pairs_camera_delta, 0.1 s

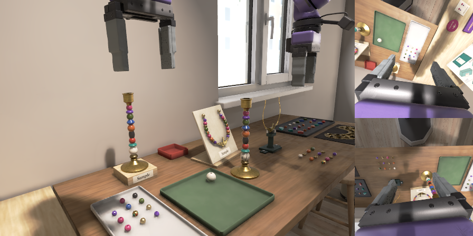R 344 -103 619, 5 98 21, -67 19 -72, 94. L -53 -94 388, 5 98 21, -67 19 -72, 94. Base. Camera 332, -5 -98 -22

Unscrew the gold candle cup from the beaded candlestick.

R: position x=+5 y=-1 z=-1 rotation rx=+0.1 ry=-0.1 rz=+0.4 | L: position x=+5 y=-3 z=-1 rotation rx=+0.0 ry=-0.1 rz=+0.4 | base forward=-2 left=+0 turn_left=-0.2
